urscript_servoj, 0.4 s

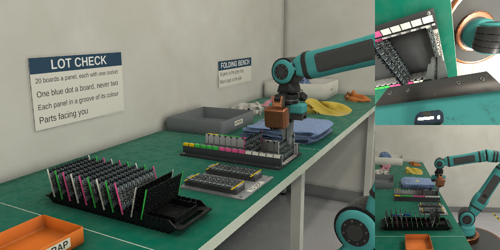R joints -7 -32 137 0 76 -101, 321 33 72, 0 0 -100, -95 -31 0, 4. Camera -524 1111 407, 77 -61 -20, -63 -78 -3
servoj([-0.1224, -0.5668, 2.3849, 0.0027, 1.3206, -1.7647])
rq_move(247)

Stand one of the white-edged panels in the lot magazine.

servoj([-0.1219, -0.5660, 2.3867, 0.0028, 1.3183, -1.7653])
rq_move(224)
